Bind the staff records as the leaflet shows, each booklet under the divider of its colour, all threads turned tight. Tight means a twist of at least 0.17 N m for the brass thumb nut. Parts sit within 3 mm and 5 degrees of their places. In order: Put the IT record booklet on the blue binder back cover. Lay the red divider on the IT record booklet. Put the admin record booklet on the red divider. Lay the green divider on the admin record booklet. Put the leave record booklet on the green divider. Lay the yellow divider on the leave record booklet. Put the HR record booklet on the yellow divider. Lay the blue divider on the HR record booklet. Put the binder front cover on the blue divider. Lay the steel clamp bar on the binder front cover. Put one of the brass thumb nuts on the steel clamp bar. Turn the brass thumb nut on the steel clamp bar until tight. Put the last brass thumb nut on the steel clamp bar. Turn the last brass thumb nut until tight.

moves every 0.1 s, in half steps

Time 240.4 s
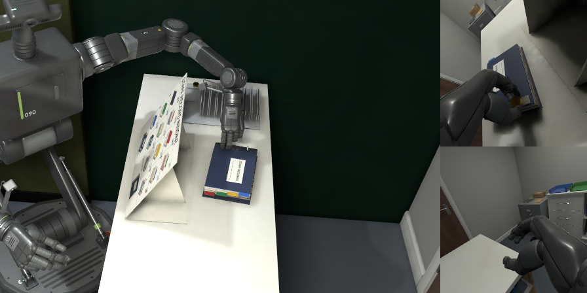C543 R432796464584553510529471409035t515522624i524572625m507572625r490540566l479539560e307769493 L536832615500600500501500600016t516469624i524437625m506439624r490460562l479461556e486779694

L499498498500558500500t500482494i498510497r500500497l500500498
L499498498500556500500t500484495i498509497l500500498
L499498498500556500500t499485495m500505498r500499497l500499498
L499498498500556500500m500504498l500499498
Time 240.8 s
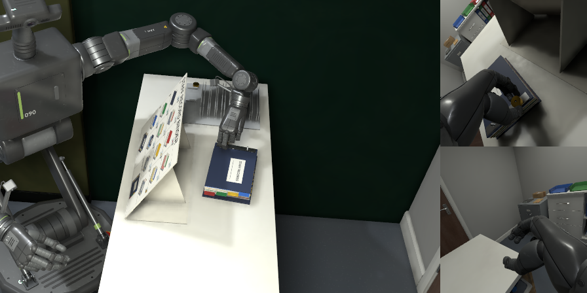C543 R431796464584553510529471409035t515522624i524572625m507572625r490540566l479539560e307769493 L536832615500600500538500593016t516469624i523437625m506439624r490460558l479460553e494768687

L497498500500556500500t499486495i499509497
L497498500499556498500t499485495r500499499l500499499
L497498500499558498500t499484495m500505498
L499498498500560500500t499483495m500506498r499499499l500499499
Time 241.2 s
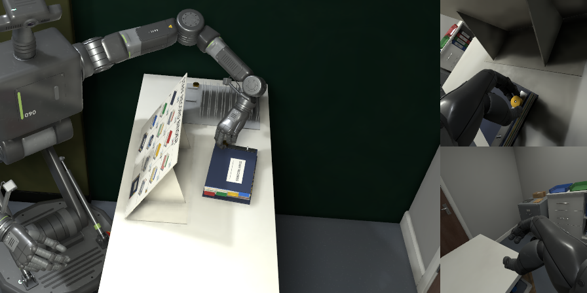C543 R432796464584553510529471409035t515522624i524572625m507572625r490540566l479539560e307769493 L536832615500600500569500572016t515469624i524437625m506439624r490459557l478459551e500759675

L499498498500566500500t499482495i499511497m500507498r499499499
L497498500500572500500t500481494r500498499
L497498500500584500500
L498498501502598499500t500480493i498512496m500508497r500499500
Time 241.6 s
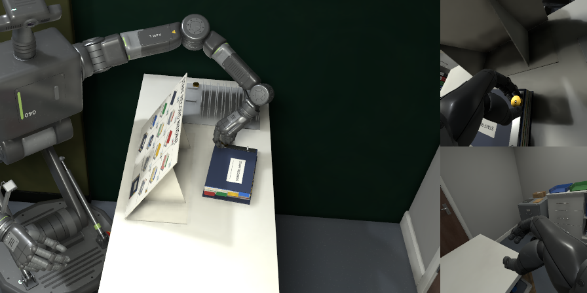C543 R432796464584553510529471409035t515522624i524572625m507572625r490540566l479539560e307769493 L536832615500600500594500533016t514469624i524438625m506439625r490457556l478458551e505755661

L498498501502610499500t500485495i498509497m500505498
L498498501500616500500t500484495i498510497m500506498
L498498501500596500500t500483494
L500498500500554500500t499488496i499508497m500504498
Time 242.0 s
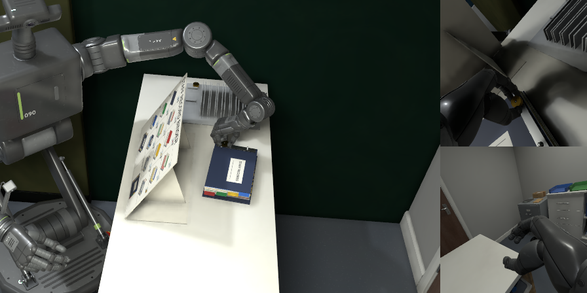C543 R431796464584553510529471409035t515522624i524572625m507572625r490540566l479539560e307769493 L536832615500600500593500462016t514469624i524437625m506439625r490457556l478458551e507753648

hold
Li498509497
Lt500484495i498510497m500506498
L498498501499496498500t500486496i498509497
